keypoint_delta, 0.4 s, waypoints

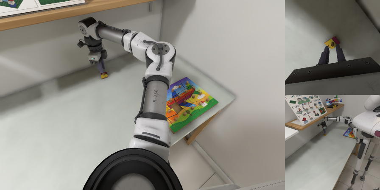R -228 454 562, 0 100 -1, 9 1 100, 23. Base. Camera 507, 0 77 63, 100 0 0

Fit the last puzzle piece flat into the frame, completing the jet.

R500527499499501502499500502
